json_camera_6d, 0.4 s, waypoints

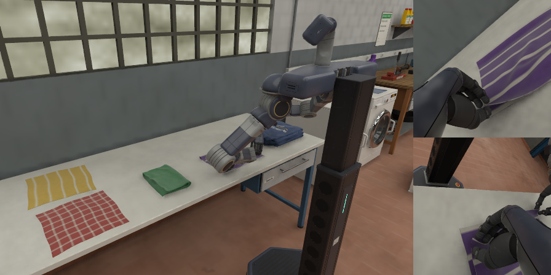R 328 93 1777, -3 90 44, -12 43 -89, 12, tips 15 33 124, 21 60 125, 4 61 125, -13 61 121, -28 62 109. L 108 174 1575, -21 77 61, 59 60 -55, 5, tips 15 -37 124, 21 -57 125, 4 -57 125, -12 -57 122, -28 -58 109. Base. Camera 1611, 0 -92 -40
{"right": {"position": [0.328, 0.093, 1.777], "rotation": [0.992, 0.081, -0.097, -0.122, 0.429, -0.895], "gripper": 0.012, "thumb": [0.015, 0.033, 0.124], "index": [0.021, 0.060, 0.125], "middle": [0.004, 0.061, 0.125], "ring": [-0.013, 0.061, 0.121], "little": [-0.028, 0.062, 0.109]}, "left": {"position": [0.108, 0.174, 1.575], "rotation": [0.782, -0.242, 0.575, 0.588, 0.595, -0.548], "gripper": 0.005, "thumb": [0.015, -0.037, 0.124], "index": [0.021, -0.057, 0.125], "middle": [0.004, -0.057, 0.125], "ring": [-0.012, -0.057, 0.122], "little": [-0.028, -0.058, 0.109]}, "base": [0.000, 0.000, 0.000]}

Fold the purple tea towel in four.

{"right": {"position": [0.328, 0.093, 1.776], "rotation": [0.992, 0.082, -0.097, -0.123, 0.429, -0.895], "gripper": 0.025, "thumb": [0.015, 0.026, 0.124], "index": [0.021, 0.067, 0.125], "middle": [0.004, 0.068, 0.125], "ring": [-0.013, 0.068, 0.121], "little": [-0.027, 0.070, 0.109]}, "left": {"position": [0.111, 0.173, 1.571], "rotation": [0.781, -0.247, 0.573, 0.592, 0.582, -0.557], "gripper": 0.024, "thumb": [0.015, -0.026, 0.125], "index": [0.021, -0.067, 0.125], "middle": [0.004, -0.067, 0.125], "ring": [-0.012, -0.068, 0.122], "little": [-0.028, -0.070, 0.109]}, "base": [0.000, 0.000, 0.000]}
